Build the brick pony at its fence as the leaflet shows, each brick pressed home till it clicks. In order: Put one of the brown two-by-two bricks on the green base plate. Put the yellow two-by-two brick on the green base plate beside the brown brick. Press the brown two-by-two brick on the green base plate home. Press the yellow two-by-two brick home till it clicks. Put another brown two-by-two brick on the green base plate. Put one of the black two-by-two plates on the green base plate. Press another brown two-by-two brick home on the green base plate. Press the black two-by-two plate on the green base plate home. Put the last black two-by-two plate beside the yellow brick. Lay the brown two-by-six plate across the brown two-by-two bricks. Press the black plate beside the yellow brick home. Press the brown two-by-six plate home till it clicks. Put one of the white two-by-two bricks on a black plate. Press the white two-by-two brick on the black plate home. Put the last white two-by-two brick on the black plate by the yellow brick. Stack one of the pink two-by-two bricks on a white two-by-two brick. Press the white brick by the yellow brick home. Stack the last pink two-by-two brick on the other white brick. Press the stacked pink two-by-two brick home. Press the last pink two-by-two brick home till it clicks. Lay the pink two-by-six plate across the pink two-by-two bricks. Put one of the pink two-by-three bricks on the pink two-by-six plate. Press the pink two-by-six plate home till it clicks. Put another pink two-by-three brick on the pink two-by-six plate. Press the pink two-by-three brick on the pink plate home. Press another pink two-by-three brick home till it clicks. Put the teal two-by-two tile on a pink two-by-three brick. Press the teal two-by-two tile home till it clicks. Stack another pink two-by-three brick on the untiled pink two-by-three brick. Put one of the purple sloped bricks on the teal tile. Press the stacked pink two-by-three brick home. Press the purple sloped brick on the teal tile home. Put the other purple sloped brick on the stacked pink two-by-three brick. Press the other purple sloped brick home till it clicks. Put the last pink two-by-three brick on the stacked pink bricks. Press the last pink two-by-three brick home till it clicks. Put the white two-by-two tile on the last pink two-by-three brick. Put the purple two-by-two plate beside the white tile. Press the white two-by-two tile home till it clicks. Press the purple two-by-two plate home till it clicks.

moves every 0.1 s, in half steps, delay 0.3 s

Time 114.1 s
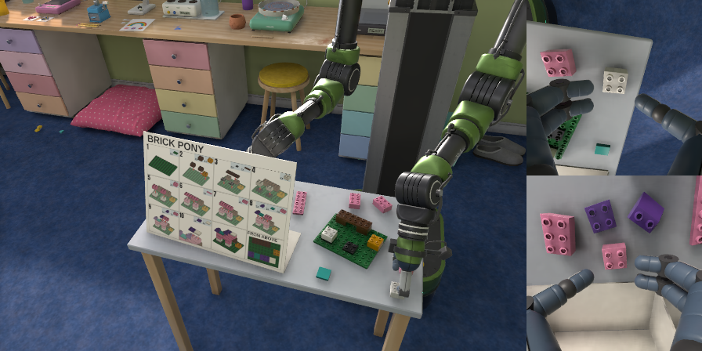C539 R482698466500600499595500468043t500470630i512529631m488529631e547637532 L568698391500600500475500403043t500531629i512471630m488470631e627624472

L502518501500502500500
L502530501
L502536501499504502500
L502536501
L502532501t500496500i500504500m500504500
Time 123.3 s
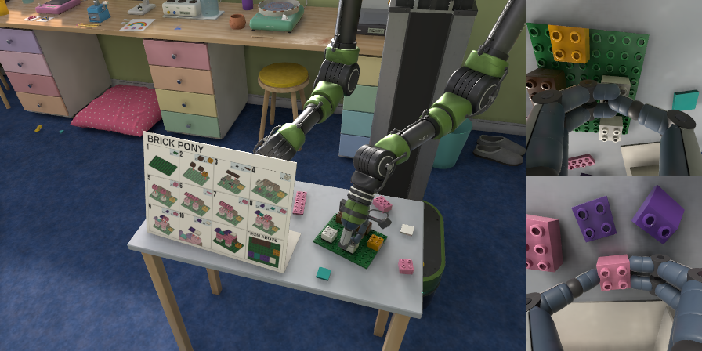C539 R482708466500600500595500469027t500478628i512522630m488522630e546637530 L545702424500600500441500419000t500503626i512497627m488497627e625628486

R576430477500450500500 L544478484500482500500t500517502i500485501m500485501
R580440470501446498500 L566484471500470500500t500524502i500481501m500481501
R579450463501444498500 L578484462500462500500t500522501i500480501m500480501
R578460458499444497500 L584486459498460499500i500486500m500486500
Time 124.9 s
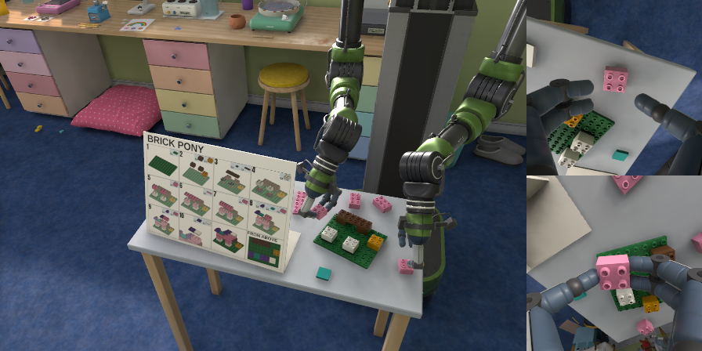C539 R526690438501600502570498571027t500477629i512522630m488521630e552638534 L577698408500600501491501400043t500531630i512471631m488471631e638633488

hold
hold
R502500501
hold
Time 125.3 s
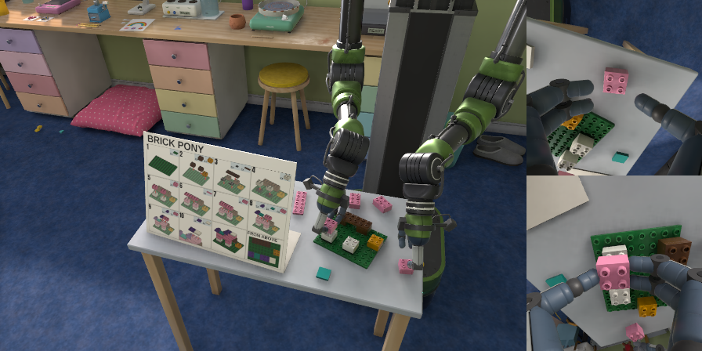C539 R532697433501600502560498580027t500477629i512522630m488521630e552637531 L577698408500600500490500400043t500531630i512471631m488471631e638633488

hold
hold
R501498503
R502498504
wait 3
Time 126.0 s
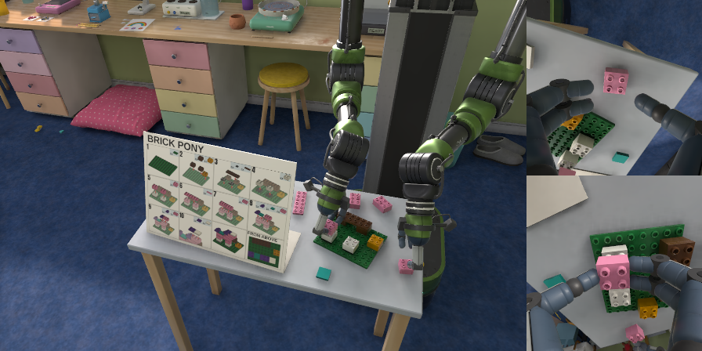C539 R532698433501600502560498580027t500477629i512522630m488521630e552637532 L577698408500600500490500400043t500531630i512471631m488471631e638633488

R502502504499496502500
R502506504497494505500
R502508504
R503508502
R502510501
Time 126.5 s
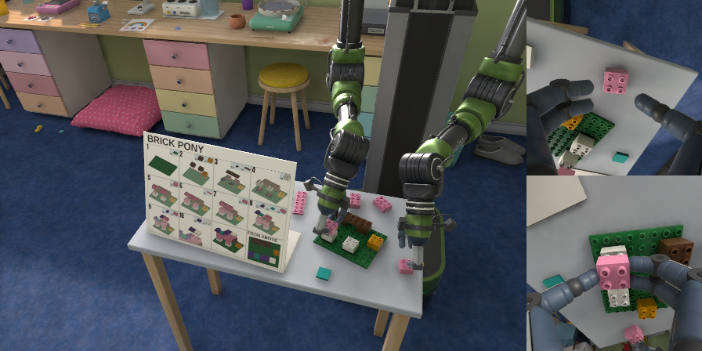C539 R532698433501600502560498580027t500477629i512522630m488521630e552637532 L577698408500600500490500400043t500531630i512471631m488471631e638633488

R502510501
R500512500
R502512501
hold
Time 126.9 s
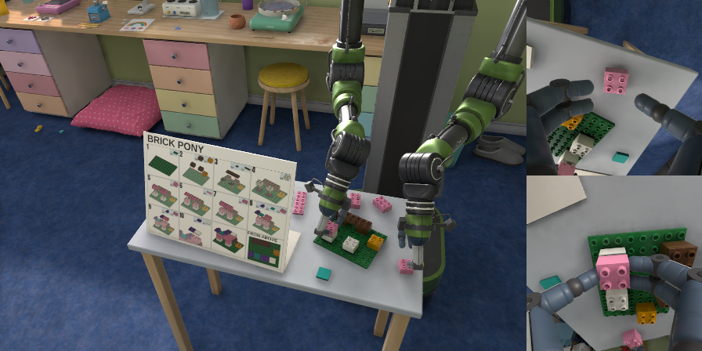C539 R532700433499600501558500581027t500477629i512522630m488521630e553638533 L577698408500600500490500400043t500531630i512471631m488471631e638633488

R501510503
hold
hold
hold
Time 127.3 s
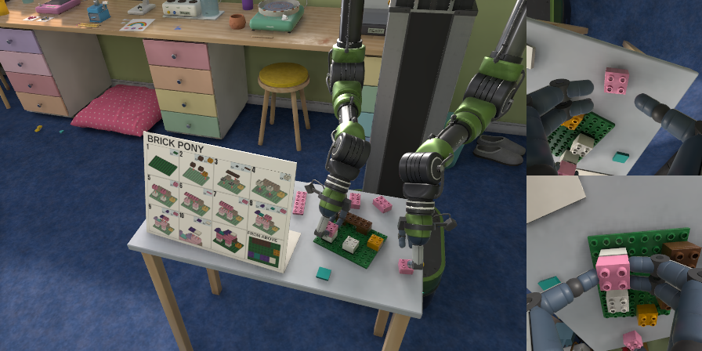C539 R532701433499600500558500581027t500478629i512521629m488521630e553637533 L577698408500600500490500400043t500531630i512471631m488471631e638633488

R501504503t500504499i500497499m500497499 L500508500500502500500
R501500503t500501500i500499500m500499500 L501520498500504500500
Rt500499500i500501500m500501500 L501532498
R501498503t500498500i500502500m500502500 L501536498499504502500
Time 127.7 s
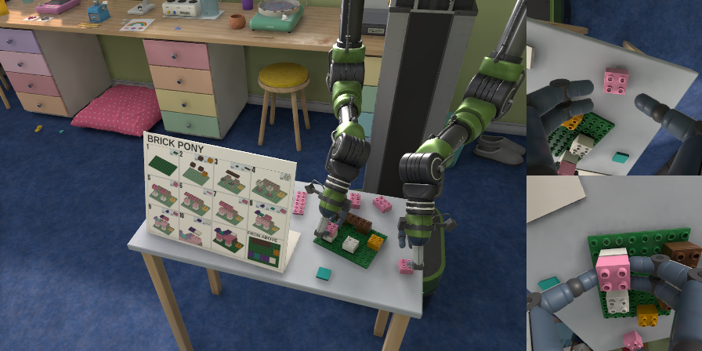C539 R532701433499600500558500581027t500478629i512522629m488521630e553637533 L577698408500600500490500400043t500531630i512471631m488471631e638633488

R501484503t500497500i500503500m500503500 L500536500
R501470503t500501500i500500501m500500501 L502532501t500496500i500504500m500504500
R499464502498500499500t500504499i500498500m500497500 L501526503t500495500i500505500m500505500
R499468502t500507497i500495499m500495499 L501520503t500495500i500505500m500505500
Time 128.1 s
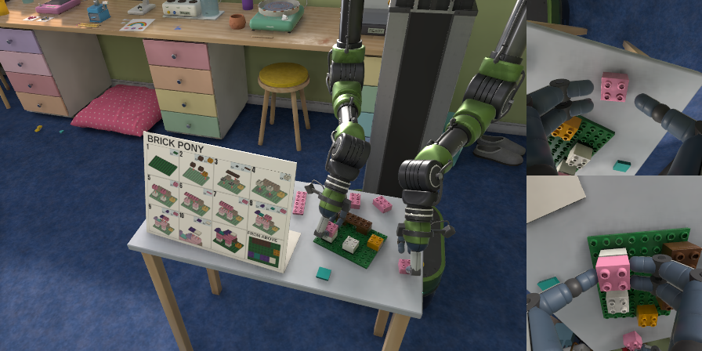C539 R532701433499600501558500581031t500476629i512523630m488523630e553638533 L577704408500600500488500401043t500531630i512471631m488471631e638633487

R499478502t500502500i500498500m500497500 L502512501t500495500i500505500m500505500
R500488500498502499500t500503501i500496501m500496501 L502506501t500495500i500505500m500505500
R500494500t500503502i500496501m500496501 Lt500495500i500505500m500505500
Rt500504501m500495500 Lt500499500i500501500m500501500
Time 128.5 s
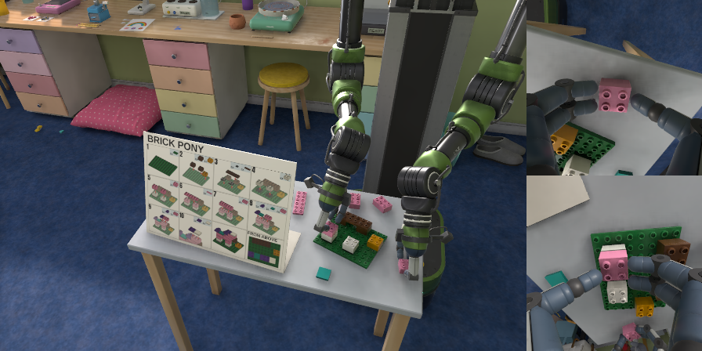C539 R532695433499600500558500581024t500480628i512521629m488521630e553638534 L577708408500600500488500401033t500526630i512476630m488475631e637632487

Rt500505500i500495500m500495500 Lt500497498i500502499m500502499
R502500501t500505500i500495500m500495500 Lt500494496i500504498m500504498
Rt500505500i500495500m500495500
Rt500505500i500495500m500495500 Lt500493497i500505498m500505498
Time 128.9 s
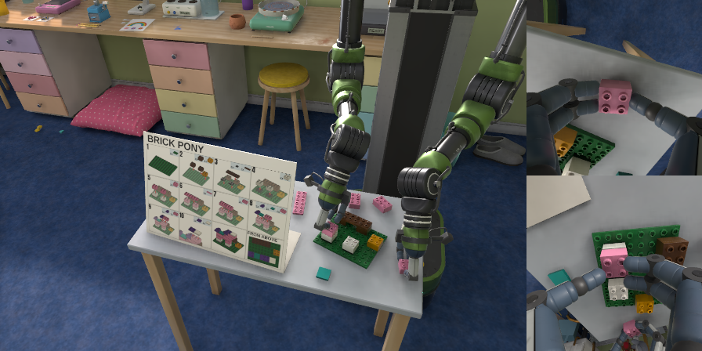C539 R532694433500600499559501581017t500483630i512517630m488516631e553638534 L578709408500600500488500401029t500523630i512478631m488478631e637632487

R501500503t500505500i500495500m500495500
Rt500505500i500495500m500495500 Lt500494498
R501502503t500505500i500495500m500495500
R502504501i500495500m500496500
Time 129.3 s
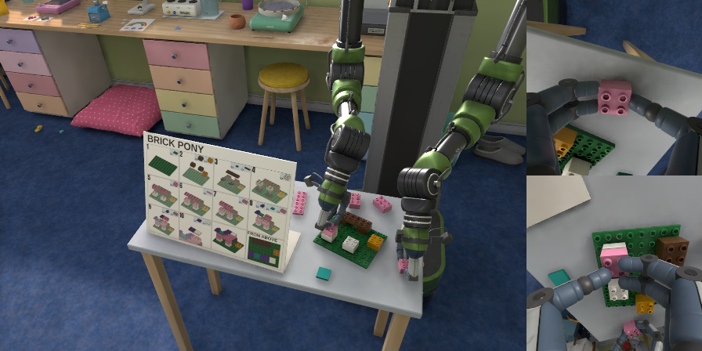C539 R532695433500600499559501581005t500489629i512512630m488510631e553638534 L578709408500600500488500401027t500522629i512478630m488478630e637632487

R501510503t500502499i500499499m500499499
R501516503t500504497i500497498m500497498
R501520503t500506496i500496498m500495497
R501524505
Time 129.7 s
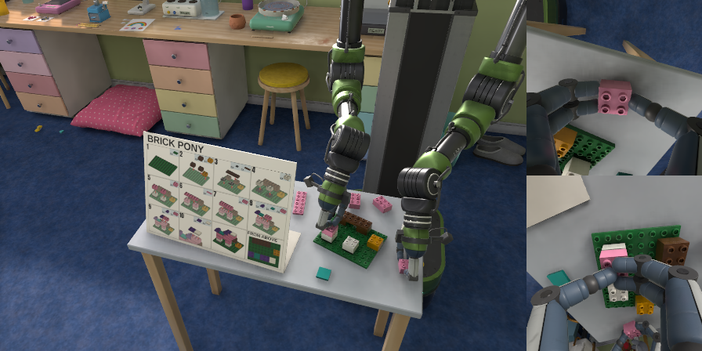C539 R532695433500600499559501581000t500494629i512506631m488505631e553638534 L578709408500600500488500401027t500522629i512478630m488478630e637632487

R501526505
R501526505
R501526505
hold
